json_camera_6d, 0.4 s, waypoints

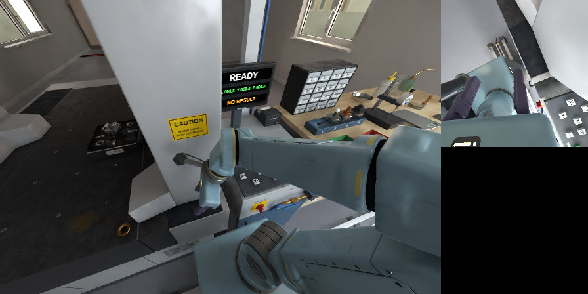R -63 125 431, -50 64 58, -7 -70 71, 58. Base. Camera 636, 0 -72 -70
{"arm": {"position": [-0.063, 0.125, 0.431], "rotation": [-0.866, -0.313, -0.390, -0.068, -0.699, 0.712], "gripper": 0.058}, "base": [0.000, 0.000, 0.000]}

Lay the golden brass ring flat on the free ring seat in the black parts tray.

{"arm": {"position": [-0.064, 0.125, 0.431], "rotation": [-0.866, -0.313, -0.390, -0.068, -0.699, 0.712], "gripper": 0.058}, "base": [0.001, 0.105, 0.002]}
